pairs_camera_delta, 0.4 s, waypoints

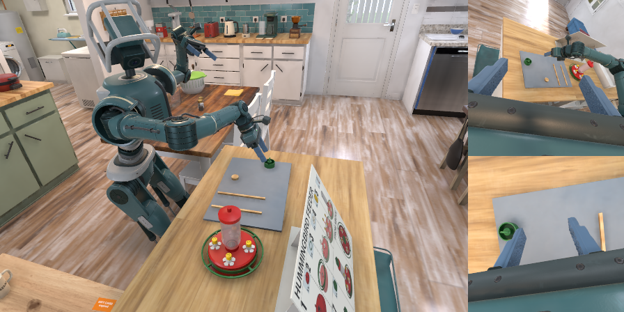R 119 -8 1108, 51 77 38, -17 52 -84, 65. L -129 -463 1285, 67 64 -36, -57 13 -81, 110. Base. Camera 718, -4 -85 -53

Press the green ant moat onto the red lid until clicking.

R: position x=+39 y=-3 z=+120 rotation rx=+0.0 ry=-7.2 rz=-4.8 | L: position x=+0 y=+0 z=+0 | base forward=+0 left=+0 turn_left=+0.0
